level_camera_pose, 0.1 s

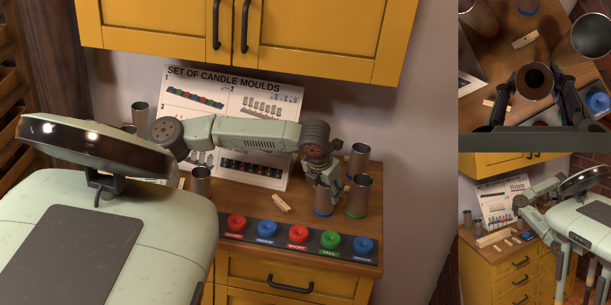R 288 940 1097, 29 90 32, 74 0 -68, 54. Camera 1017, 2 60 80, 100 -3 0
R572735524529590532574500432054

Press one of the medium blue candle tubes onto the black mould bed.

R572735524529590532574500432041
